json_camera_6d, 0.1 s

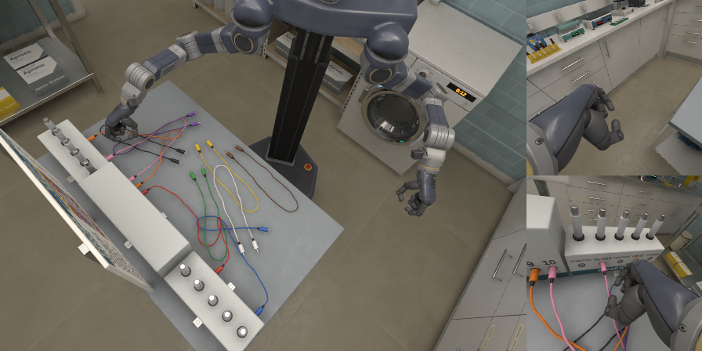R -480 -122 1040, 5 75 66, -97 19 -14, 10, tips 18 29 106, 17 65 108, 6 44 74, -10 40 66, -21 39 59. L 451 98 968, -48 55 68, -38 -83 40, 9, tips 17 -30 106, 18 -65 108, 7 -43 74, -10 -40 66, -21 -39 60. Base. Camera 982, 10 -47 -88
{"right": {"position": [-0.480, -0.122, 1.040], "rotation": [0.227, 0.635, -0.738, -0.972, 0.190, -0.136], "gripper": 0.010, "thumb": [0.018, 0.029, 0.106], "index": [0.017, 0.065, 0.108], "middle": [0.006, 0.044, 0.074], "ring": [-0.010, 0.040, 0.066], "little": [-0.021, 0.039, 0.059]}, "left": {"position": [0.451, 0.098, 0.968], "rotation": [-0.791, 0.069, -0.608, -0.382, -0.833, 0.401], "gripper": 0.009, "thumb": [0.017, -0.030, 0.106], "index": [0.018, -0.065, 0.108], "middle": [0.007, -0.043, 0.074], "ring": [-0.010, -0.040, 0.066], "little": [-0.021, -0.039, 0.060]}, "base": [0.000, 0.000, 0.000]}

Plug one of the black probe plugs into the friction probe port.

{"right": {"position": [-0.461, -0.117, 1.041], "rotation": [0.369, 0.595, -0.714, -0.924, 0.319, -0.212], "gripper": 0.010, "thumb": [0.018, 0.029, 0.106], "index": [0.017, 0.065, 0.108], "middle": [0.006, 0.044, 0.074], "ring": [-0.010, 0.040, 0.066], "little": [-0.022, 0.039, 0.060]}, "left": {"position": [0.451, 0.098, 0.968], "rotation": [-0.790, 0.069, -0.609, -0.382, -0.833, 0.401], "gripper": 0.009, "thumb": [0.017, -0.030, 0.106], "index": [0.017, -0.064, 0.108], "middle": [0.007, -0.043, 0.074], "ring": [-0.010, -0.040, 0.066], "little": [-0.021, -0.039, 0.060]}, "base": [0.000, 0.000, 0.000]}
